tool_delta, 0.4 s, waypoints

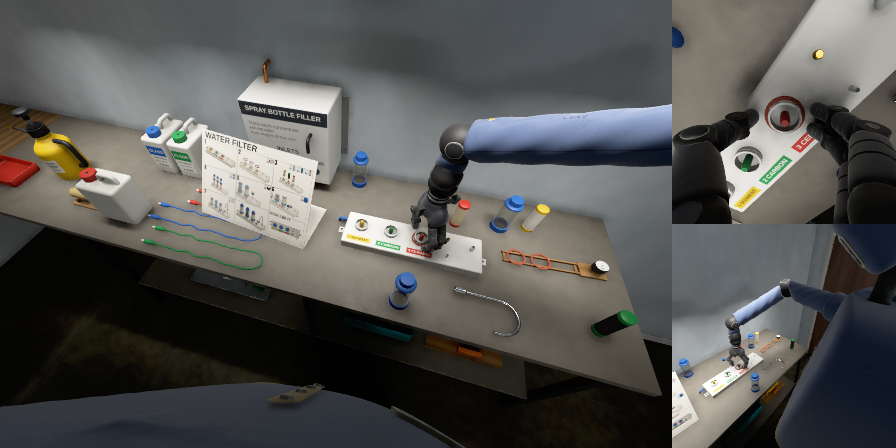R 277 773 542, 0 100 0, 31 0 -95, 66, tips 0 -45 176, 15 43 178, -15 43 178. Base. Camera 832, 0 80 61, 100 0 0

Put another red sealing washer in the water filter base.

R500500494500500500501t500500500i500500500m500500500
